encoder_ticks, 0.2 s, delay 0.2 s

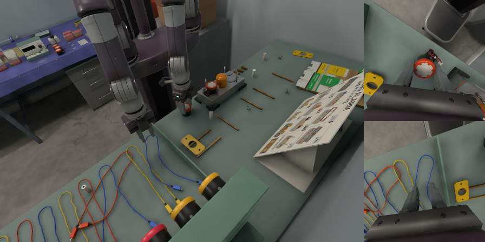R joints 22 18 36 101 0 25 -16, 377 -320 101, 0 0 -100, 10 99 0, 29. L joints -47 35 30 93 0 21 68, 322 -88 41, 0 0 -100, -36 93 0, 50. Torso joints 766. Base. Camera 805 -417 618, -56 34 -75, 64 76 -13
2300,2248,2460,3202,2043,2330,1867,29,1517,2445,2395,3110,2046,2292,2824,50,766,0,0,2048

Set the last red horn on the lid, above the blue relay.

2300,2248,2460,3203,2043,2330,1867,29,1517,2435,2395,3117,2045,2290,2825,40,766,0,0,2048
